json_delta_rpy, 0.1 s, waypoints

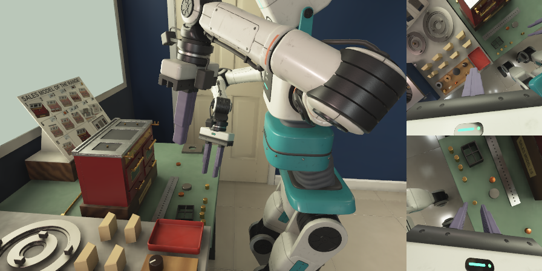R 331 -23 67, 15 27 -95, 87 -50 -1, 38. L 364 340 364, 20 0 -98, -49 -86 -10, 0. Base. Camera 249 871 592, 11 -92 -38, -99 -12 -1

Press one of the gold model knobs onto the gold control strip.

{"right": {"position": {"x": 2.5, "y": 2.4, "z": -9.6}, "rotation": {"roll": -0.2, "pitch": -0.4, "yaw": 0.4}}, "left": {"rotation": {"roll": -0.3, "pitch": -0.3, "yaw": 0.0}}, "base": {"forward": -0.3, "left": 0.0, "turn_left": 0.0}}
